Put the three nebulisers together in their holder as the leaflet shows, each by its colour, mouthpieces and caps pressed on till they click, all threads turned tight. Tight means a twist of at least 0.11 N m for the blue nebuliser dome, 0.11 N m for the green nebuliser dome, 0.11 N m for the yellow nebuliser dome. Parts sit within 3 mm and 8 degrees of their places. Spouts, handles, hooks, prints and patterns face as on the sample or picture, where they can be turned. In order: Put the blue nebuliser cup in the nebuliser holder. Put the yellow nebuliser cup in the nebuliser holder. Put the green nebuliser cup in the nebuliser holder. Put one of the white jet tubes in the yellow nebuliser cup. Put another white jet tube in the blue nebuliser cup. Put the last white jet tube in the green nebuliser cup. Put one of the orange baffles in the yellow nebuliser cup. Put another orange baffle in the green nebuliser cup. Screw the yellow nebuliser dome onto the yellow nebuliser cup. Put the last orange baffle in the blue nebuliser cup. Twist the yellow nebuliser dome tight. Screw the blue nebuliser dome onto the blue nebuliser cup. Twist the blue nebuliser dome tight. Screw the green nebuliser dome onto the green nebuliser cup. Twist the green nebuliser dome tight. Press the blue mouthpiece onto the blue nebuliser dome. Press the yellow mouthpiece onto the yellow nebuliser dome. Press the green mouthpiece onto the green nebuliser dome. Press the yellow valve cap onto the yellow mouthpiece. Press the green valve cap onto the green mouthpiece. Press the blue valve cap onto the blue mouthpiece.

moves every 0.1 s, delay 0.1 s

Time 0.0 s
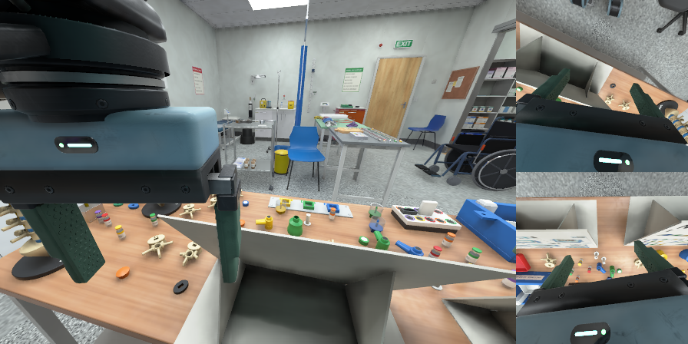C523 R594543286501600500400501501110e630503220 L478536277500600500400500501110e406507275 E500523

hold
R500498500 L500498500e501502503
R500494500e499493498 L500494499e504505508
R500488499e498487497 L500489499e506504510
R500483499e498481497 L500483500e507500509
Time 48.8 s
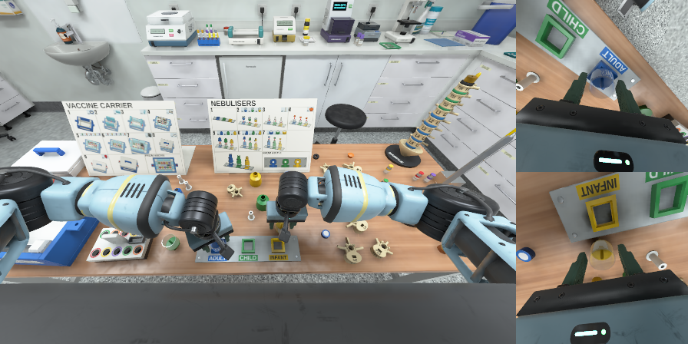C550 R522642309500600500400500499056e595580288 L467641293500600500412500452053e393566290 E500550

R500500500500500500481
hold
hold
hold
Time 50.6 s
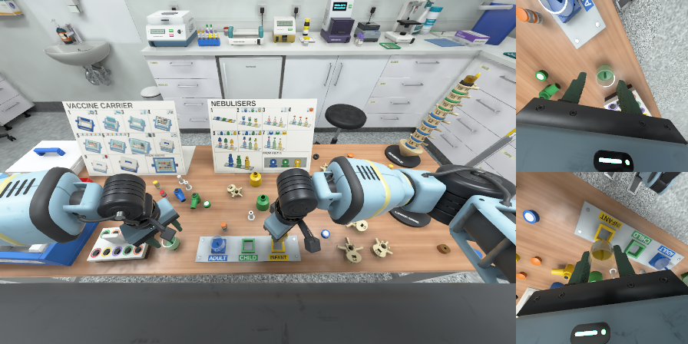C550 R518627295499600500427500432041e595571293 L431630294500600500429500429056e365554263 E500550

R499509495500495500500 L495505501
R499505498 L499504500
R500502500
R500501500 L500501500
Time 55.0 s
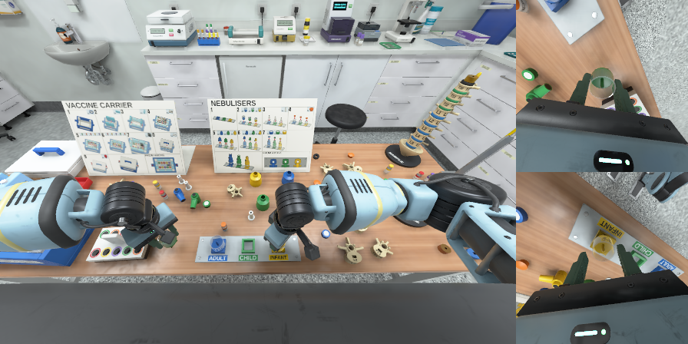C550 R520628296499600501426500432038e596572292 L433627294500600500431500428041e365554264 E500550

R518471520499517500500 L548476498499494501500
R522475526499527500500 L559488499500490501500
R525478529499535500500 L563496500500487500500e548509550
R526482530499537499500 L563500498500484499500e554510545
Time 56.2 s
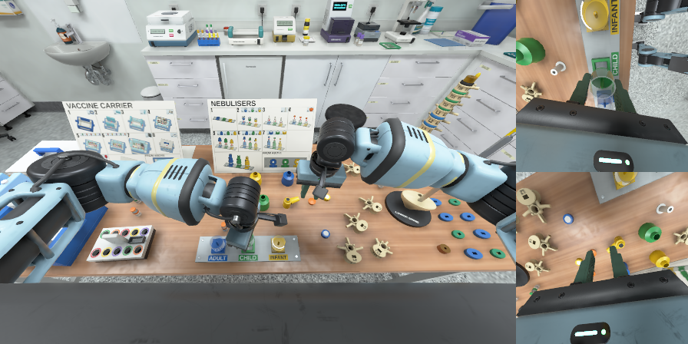C550 R541614320499600500401499512028e610563287 L491630293500600500469500405041e415567299 E500550

L500503500
hold
L500501500
hold
hold
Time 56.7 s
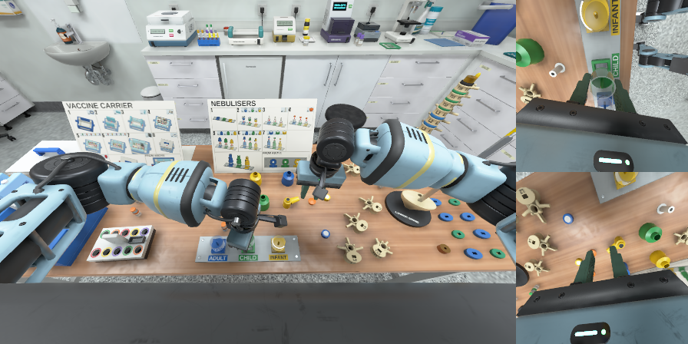C550 R541614320499600500401499512028e610563287 L491631293500600500469500405041e415567299 E500550

hold
L500507501
L499513501
L499515501
L500514501
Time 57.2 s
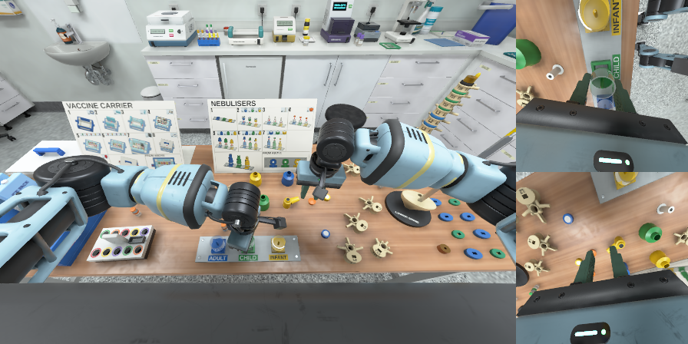C550 R541614320499600500401499512028e610563287 L491635293500600500469500405041e415569298 E500550

L500512500
L500510500
L500508501
L500506500
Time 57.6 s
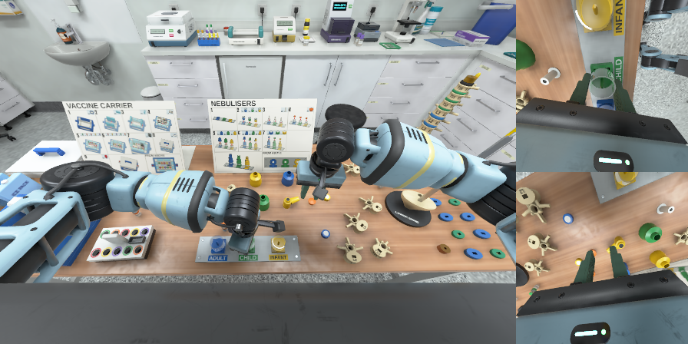C550 R541614320499600500401499512028e610563287 L491640293500600500469500405041e415572298 E500550

L500505500
L500504500
hold
hold
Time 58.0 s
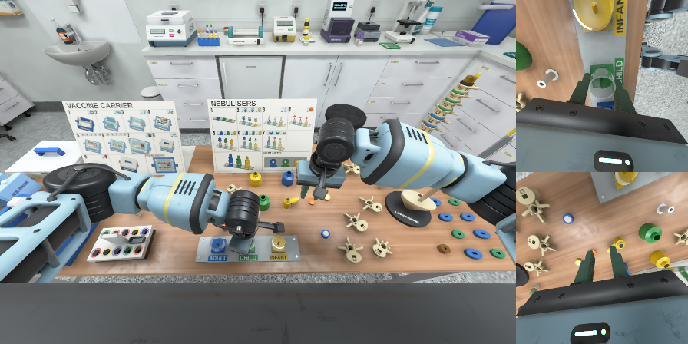C550 R541614320499600500401499512028e610563287 L491642293500600500469500405041e416573297 E500550

hold
L500500500500500500512
hold
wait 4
L500496500
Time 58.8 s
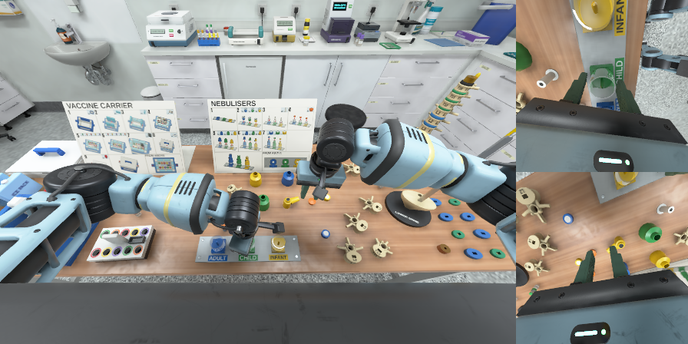C550 R541614320499600500401499512028e610563287 L491642293500600500469500405053e416573297 E500550

L500488500
L494477506
L484466515500498500500
R495501500 L472468526500494500476
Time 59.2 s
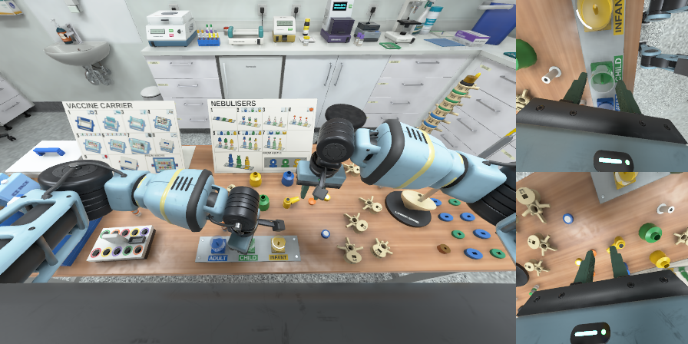C550 R541614320499600500401499512028e609563287 L489634295500600500469500405053e411567298 E500550

R488504500 L461483535500490500500
R476509499 L454495542500485500500
R463513499 L451500545500481500500
R455515499e463509518 L452502545500478500500e472492486
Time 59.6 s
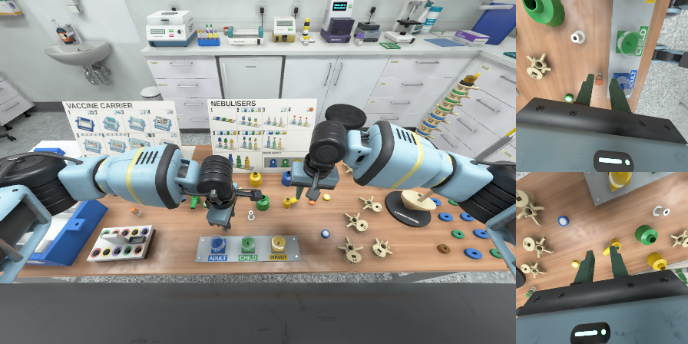C550 R531617320500600500401500512028e601566291 L469628313500600500491500400029e396562293 E500550

R451516498 L452503544500478500500
R450517498 L452502544500478500500
R450517498 L452502544500478500500
R454517499 L453503543500479500500
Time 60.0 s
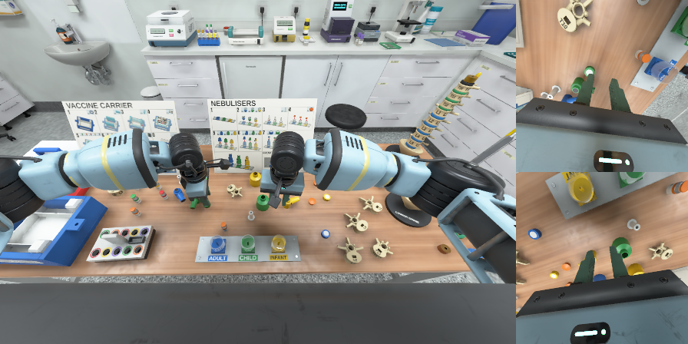C550 R512624320500600500401500512028e582571297 L450628330501600500520500402029e388560288 E500550

R459517499500500501500 L453504544501479501500
R470516499e472506502 L458506539501482501500
R483513499 L468508530501487500500
R493509500 L480508520500493500500
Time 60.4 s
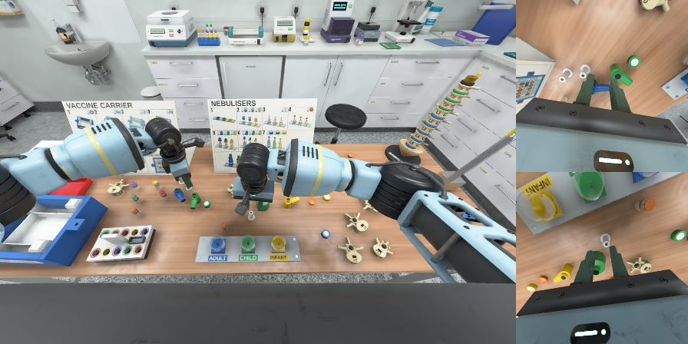C550 R496631320500600500401500512028e570574298 L430631349500600500549500413029e388560287 E500550

R498505500 L490507510500497500500
R500503500 L496505504
L499503501
L500502500
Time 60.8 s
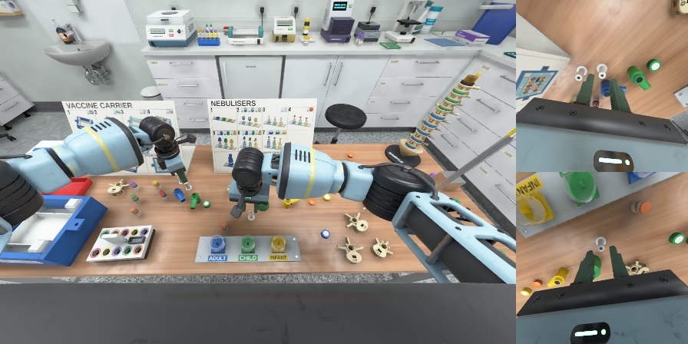C550 R496633320500600500401499512028e569575298 L427634352500600500551500414029e389561288 E500550

hold
hold
hold
R501507501
R502514502 L500500501
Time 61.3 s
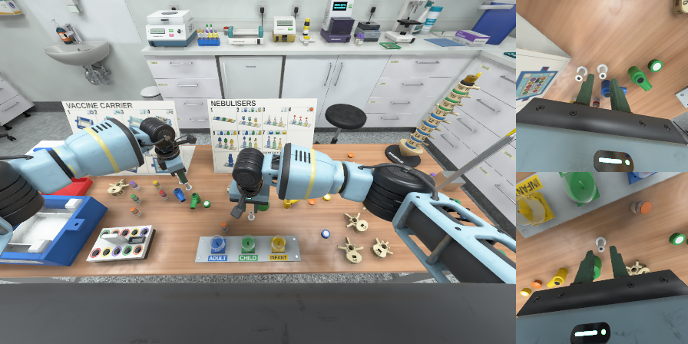C550 R496633320499600500401499512028e569575298 L427634351500600500551500414029e389562288 E500550

R502517502
R501513502 L501500500
R500510500
R500507499
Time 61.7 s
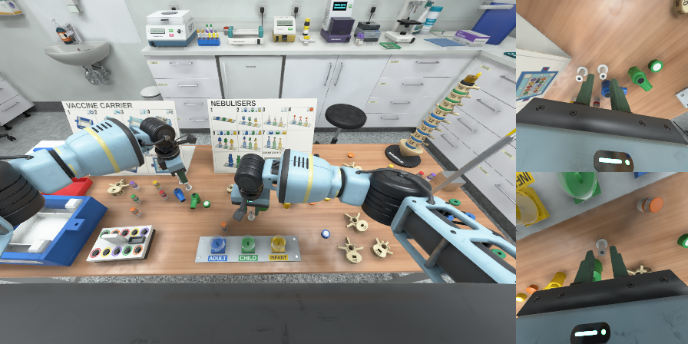C550 R496640320499600500401499512028e569578297 L427634352500600500551500414029e389562288 E500550

R500504500
hold
hold
R500500500500500500482
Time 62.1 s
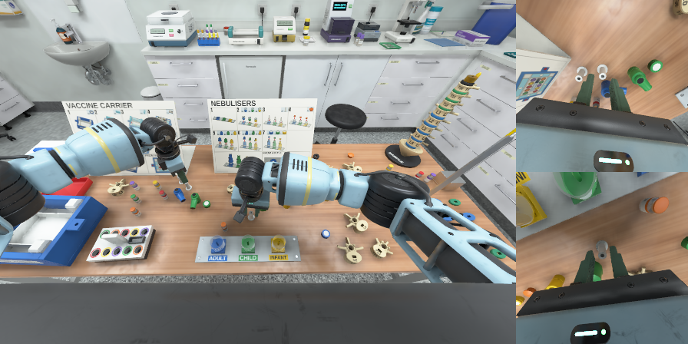C550 R496641320500600500401500512028e569578296 L427634352500600500551500414029e389562288 E500550

hold
hold
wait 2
R500499500500500500496
hold
